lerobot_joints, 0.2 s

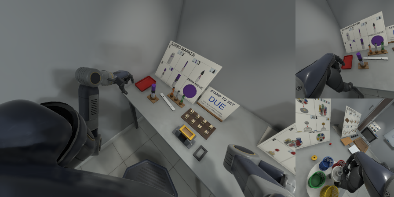R joints 20 44 69 116 -38 -87 -16, 167 -593 191, 0 0 -100, -9 -100 0, 13, tips 17 27 106, 17 66 108, 7 44 67, -10 42 60, -22 40 54. L joints 66 24 -39 123 41 -93 1, 440 280 233, 17 -21 -96, -98 0 -18, 42, tips 15 -8 125, 15 -85 126, 7 -44 74, -10 -40 66, -21 -39 59. Torso joints 609. Base. Camera 100 28 681, 55 23 -81, 39 -92 0
{"right_j1.pos": 19.6, "right_j2.pos": 43.8, "right_j3.pos": 69.4, "right_j4.pos": 115.8, "right_j5.pos": -38.4, "right_j6.pos": -87.0, "right_j7.pos": -16.5, "right_grip.pos": 13, "right_thumb_x.pos": 16.9, "right_thumb_y.pos": 27.2, "right_thumb_z.pos": 106.4, "right_index_x.pos": 17.4, "right_index_y.pos": 65.8, "right_index_z.pos": 107.7, "right_middle_x.pos": 6.7, "right_middle_y.pos": 43.9, "right_middle_z.pos": 67.4, "right_ring_x.pos": -10.3, "right_ring_y.pos": 41.7, "right_ring_z.pos": 59.5, "right_little_x.pos": -21.9, "right_little_y.pos": 40.4, "right_little_z.pos": 53.8, "left_j1.pos": 65.5, "left_j2.pos": 23.9, "left_j3.pos": -39.1, "left_j4.pos": 123.2, "left_j5.pos": 40.8, "left_j6.pos": -93.5, "left_j7.pos": 0.9, "left_grip.pos": 43, "left_thumb_x.pos": 14.8, "left_thumb_y.pos": -7.8, "left_thumb_z.pos": 124.5, "left_index_x.pos": 15.4, "left_index_y.pos": -85.3, "left_index_z.pos": 125.6, "left_middle_x.pos": 6.6, "left_middle_y.pos": -43.6, "left_middle_z.pos": 74.2, "left_ring_x.pos": -10.3, "left_ring_y.pos": -40.3, "left_ring_z.pos": 65.8, "left_little_x.pos": -21.4, "left_little_y.pos": -39.0, "left_little_z.pos": 59.2, "t1.pos": 608.7, "forward.pos": 0.0, "left.pos": 0.0, "turn_left.pos": 0.0}

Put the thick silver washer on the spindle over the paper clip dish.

{"right_j1.pos": 19.0, "right_j2.pos": 42.9, "right_j3.pos": 70.3, "right_j4.pos": 115.6, "right_j5.pos": -37.6, "right_j6.pos": -86.3, "right_j7.pos": -16.0, "right_grip.pos": 11, "right_thumb_x.pos": 16.5, "right_thumb_y.pos": 28.9, "right_thumb_z.pos": 105.4, "right_index_x.pos": 17.7, "right_index_y.pos": 62.2, "right_index_z.pos": 106.2, "right_middle_x.pos": 6.7, "right_middle_y.pos": 43.9, "right_middle_z.pos": 67.5, "right_ring_x.pos": -10.4, "right_ring_y.pos": 41.7, "right_ring_z.pos": 59.1, "right_little_x.pos": -21.1, "right_little_y.pos": 40.8, "right_little_z.pos": 53.2, "left_j1.pos": 65.5, "left_j2.pos": 23.9, "left_j3.pos": -39.1, "left_j4.pos": 123.2, "left_j5.pos": 40.8, "left_j6.pos": -93.5, "left_j7.pos": 0.9, "left_grip.pos": 43, "left_thumb_x.pos": 14.8, "left_thumb_y.pos": -7.9, "left_thumb_z.pos": 124.5, "left_index_x.pos": 15.4, "left_index_y.pos": -84.6, "left_index_z.pos": 125.7, "left_middle_x.pos": 6.6, "left_middle_y.pos": -43.8, "left_middle_z.pos": 73.6, "left_ring_x.pos": -10.4, "left_ring_y.pos": -40.3, "left_ring_z.pos": 65.0, "left_little_x.pos": -21.0, "left_little_y.pos": -39.0, "left_little_z.pos": 59.3, "t1.pos": 608.7, "forward.pos": 0.0, "left.pos": 0.0, "turn_left.pos": 0.0}
